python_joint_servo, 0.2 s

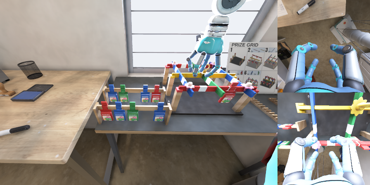R joints 70 97 -96 119 -90 58 23, 334 -448 959, -1 2 -100, -98 -21 0, 48, tips 0 -31 123, 31 0 123, 0 31 123, -31 0 123. L joints 84 78 -78 126 -81 82 -22, 366 283 1082, 0 0 -100, 6 -100 0, 48, tips 0 31 123, 31 0 123, 0 -31 123, -31 0 123. Torso joints 533. Base. Head -32 38. Camera 149 -46 1140, 67 -42 -62, -53 -85 0
right.servo_j([1.229, 1.688, -1.674, 2.082, -1.576, 1.018, 0.410])
right.gripper.move(0.048)
right.move_thumb(0.000, -0.031, 0.123)
right.move_index(0.031, 0.000, 0.123)
right.move_middle(0.000, 0.031, 0.123)
right.move_ring(-0.031, 0.000, 0.123)
left.servo_j([1.468, 1.367, -1.355, 2.201, -1.418, 1.427, -0.379])
left.gripper.move(0.048)
left.move_thumb(0.000, 0.031, 0.123)
left.move_index(0.031, 0.000, 0.123)
left.move_middle(0.000, -0.031, 0.123)
left.move_ring(-0.031, 0.000, 0.123)
torso.move(0.533)
base.move(0.000, 0.000, 0.000)
head.move(-0.557, 0.663)

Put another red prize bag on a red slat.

right.servo_j([1.302, 1.516, -1.682, 2.007, -1.571, 1.054, 0.521])
left.servo_j([1.469, 1.367, -1.355, 2.201, -1.417, 1.427, -0.379])
left.move_index(0.031, 0.000, 0.124)
